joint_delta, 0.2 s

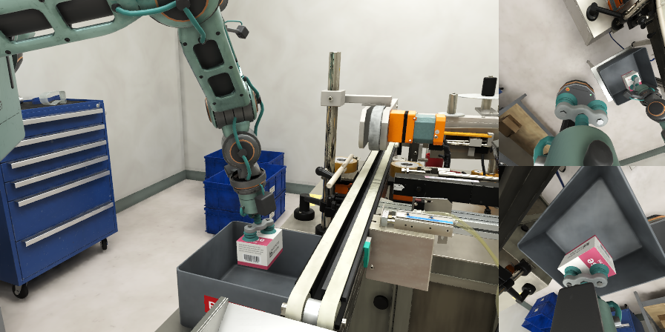R joints 107 20 39 97 41 1 54, 574 -200 164, 22 0 -98, -92 -34 -20, 0. L joints 144 -5 29 88 23 -55 7, 562 67 450, 0 0 -100, 0 -100 0, 40. Torso joints 702. Camera 307 -840 499, 34 90 -27, 93 -36 -1

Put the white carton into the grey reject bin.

R444490486467464539487500
